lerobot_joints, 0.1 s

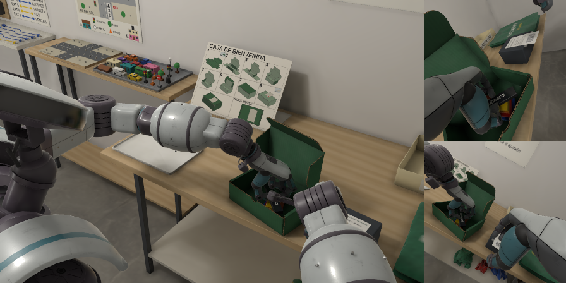R joints 101 67 -68 124 58 -54 46, 710 -209 166, 16 19 -97, 93 30 21, 49, tips 21 23 153, 29 93 155, 5 93 155. L joints 107 37 -83 99 57 -59 36, 807 19 47, 0 0 -100, -86 52 -1, 9, tips 24 -37 133, 26 -78 134, 9 -56 78. Torso joints 366. Base. Camera 8 -675 898, 54 66 -52, 77 -63 -1
{"right_j1.pos": 101.4, "right_j2.pos": 67.5, "right_j3.pos": -68.1, "right_j4.pos": 123.7, "right_j5.pos": 57.7, "right_j6.pos": -53.8, "right_j7.pos": 46.2, "right_grip.pos": 41, "right_thumb_x.pos": 21.3, "right_thumb_y.pos": 23.1, "right_thumb_z.pos": 153.4, "right_index_x.pos": 29.4, "right_index_y.pos": 93.0, "right_index_z.pos": 155.0, "right_middle_x.pos": 5.5, "right_middle_y.pos": 92.7, "right_middle_z.pos": 154.5, "left_j1.pos": 107.4, "left_j2.pos": 36.7, "left_j3.pos": -82.5, "left_j4.pos": 99.0, "left_j5.pos": 57.5, "left_j6.pos": -58.9, "left_j7.pos": 36.2, "left_grip.pos": 8, "left_thumb_x.pos": 24.3, "left_thumb_y.pos": -37.4, "left_thumb_z.pos": 132.7, "left_index_x.pos": 26.3, "left_index_y.pos": -77.9, "left_index_z.pos": 134.3, "left_middle_x.pos": 8.6, "left_middle_y.pos": -55.7, "left_middle_z.pos": 78.3, "t1.pos": 366.3, "forward.pos": 0.0, "left.pos": 0.0, "turn_left.pos": 0.0}

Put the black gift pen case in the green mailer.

{"right_j1.pos": 101.4, "right_j2.pos": 67.5, "right_j3.pos": -68.1, "right_j4.pos": 123.7, "right_j5.pos": 57.8, "right_j6.pos": -53.9, "right_j7.pos": 46.1, "right_grip.pos": 41, "right_thumb_x.pos": 21.5, "right_thumb_y.pos": 22.9, "right_thumb_z.pos": 153.5, "right_index_x.pos": 29.4, "right_index_y.pos": 92.9, "right_index_z.pos": 155.1, "right_middle_x.pos": 5.5, "right_middle_y.pos": 92.6, "right_middle_z.pos": 154.1, "left_j1.pos": 107.6, "left_j2.pos": 36.8, "left_j3.pos": -82.4, "left_j4.pos": 99.2, "left_j5.pos": 57.7, "left_j6.pos": -59.3, "left_j7.pos": 36.1, "left_grip.pos": 8, "left_thumb_x.pos": 24.2, "left_thumb_y.pos": -36.5, "left_thumb_z.pos": 132.7, "left_index_x.pos": 26.3, "left_index_y.pos": -78.9, "left_index_z.pos": 134.3, "left_middle_x.pos": 8.6, "left_middle_y.pos": -55.2, "left_middle_z.pos": 78.8, "t1.pos": 366.2, "forward.pos": 0.0, "left.pos": 0.2, "turn_left.pos": 0.0}
